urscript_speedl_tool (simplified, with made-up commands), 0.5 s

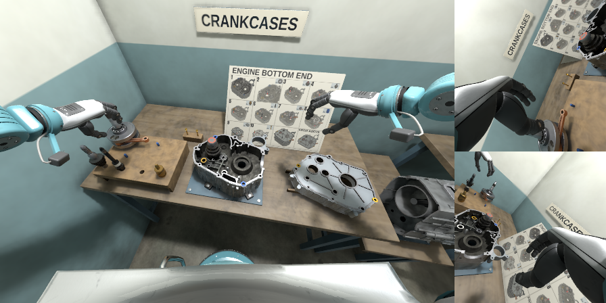R 268 301 339, -19 96 22, -62 -29 73, 48, tips 15 15 125, 21 78 125, 4 78 126. L -360 319 343, -15 89 42, -48 30 -82, 42, tips 15 -18 124, 24 -75 126, 6 -76 126. Base. Camera 605, 0 79 61, 100 0 0

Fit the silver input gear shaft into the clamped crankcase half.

right: speedl(in_tool([0.000, 0.000, 0.000, 0.00, 0.00, 0.00]), a=5)
right: rq_move(128)
right: set_thumb([0.000, 0.000, 0.000])
right: set_index([0.000, 0.000, 0.000])
right: set_middle([0.000, 0.000, 0.000])
left: speedl(in_tool([-0.149, 0.134, 0.077, -0.36, 0.17, 0.00]), a=5)
left: rq_move(142)
left: set_thumb([0.000, 0.000, 0.000])
left: set_index([0.000, 0.000, 0.000])
left: set_middle([0.000, 0.000, 0.000])
set_base([0.000, 0.000, 0.000])
